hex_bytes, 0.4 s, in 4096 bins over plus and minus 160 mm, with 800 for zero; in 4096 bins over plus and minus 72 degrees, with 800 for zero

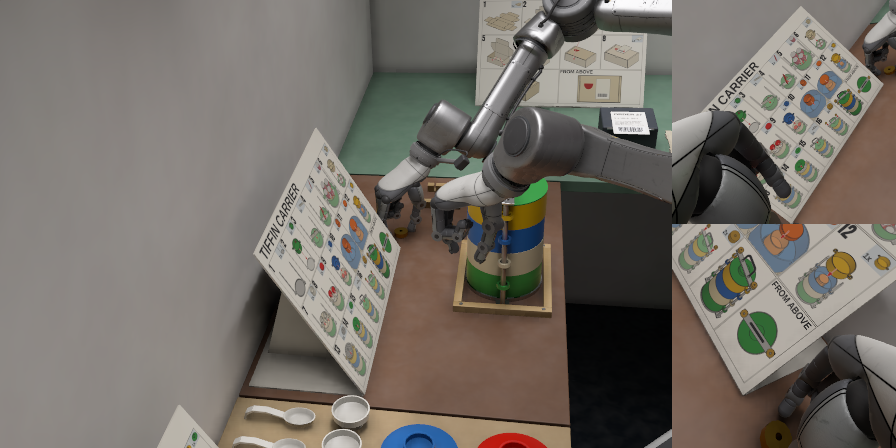R 64 930 1458, 0 100 0, -95 0 -32, 20, tips 14 26 134, 17 77 135, 7 47 80, -11 43 71. L 140 690 1018, 0 100 0, 80 0 -59, 13, tips 15 -30 134, 16 -72 135, 7 -47 80, -11 -44 71. Base. Camera 950, -4 53 85, 100 7 0

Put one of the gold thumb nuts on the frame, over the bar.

8067FA814800800800E1880A8418017F97C0801800800800800800800800800800800800800E00800800800800800800800800800800800800800800800
